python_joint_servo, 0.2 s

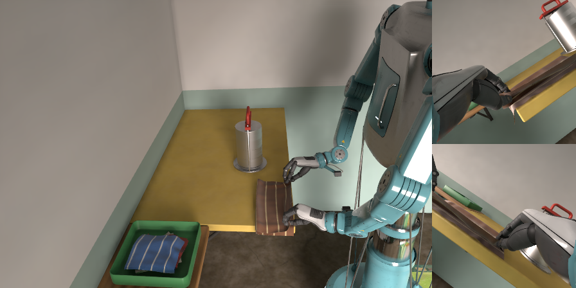R joints 18 25 -85 63 -89 -55 150, 391 -112 28, 63 28 -73, 74 9 67, 0, tips 14 42 125, 22 50 125, 4 48 125. L joints 26 26 -102 63 102 64 -25, 393 130 28, 63 -29 -72, -74 6 -67, 0, tips 16 -41 123, 22 -55 125, 4 -52 124. Torso joints 472. Base. Camera 437 1080 865, 17 -86 -48, -99 -15 -8
right.servo_j([0.307, 0.435, -1.481, 1.107, -1.559, -0.956, 2.620])
right.gripper.move(0.000)
right.move_thumb(0.014, 0.042, 0.125)
right.move_index(0.022, 0.050, 0.125)
right.move_middle(0.004, 0.048, 0.125)
left.servo_j([0.461, 0.456, -1.784, 1.102, 1.788, 1.111, -0.435])
left.gripper.move(0.000)
left.move_thumb(0.016, -0.041, 0.123)
left.move_index(0.022, -0.055, 0.125)
left.move_middle(0.004, -0.052, 0.124)
torso.move(0.472)
base.move(0.000, 0.000, 0.000)

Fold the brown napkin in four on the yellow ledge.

right.servo_j([0.307, 0.438, -1.479, 1.114, -1.556, -0.954, 2.615])
right.gripper.move(0.007)
right.move_thumb(0.015, 0.031, 0.124)
right.move_index(0.021, 0.061, 0.125)
right.move_middle(0.004, 0.060, 0.125)
left.servo_j([0.461, 0.460, -1.783, 1.109, 1.790, 1.111, -0.439])
left.gripper.move(0.017)
left.move_thumb(0.015, -0.029, 0.124)
left.move_index(0.022, -0.064, 0.125)
left.move_middle(0.004, -0.064, 0.125)
